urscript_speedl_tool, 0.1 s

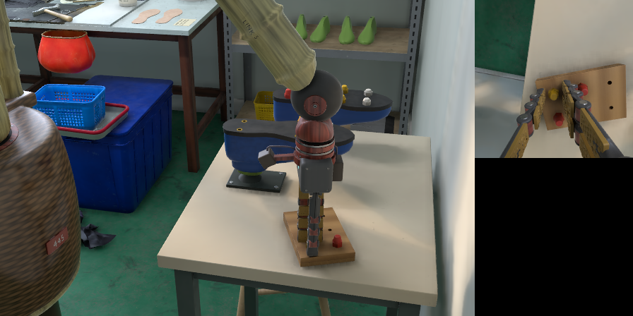R 115 656 897, 0 100 0, 1 0 100, 28. Camera 697, -1 48 88, 100 3 0

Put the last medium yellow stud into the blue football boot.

speedl(in_tool([0.000, 0.000, 0.000, 0.00, 0.00, 0.00]), a=5)
rq_move(255)
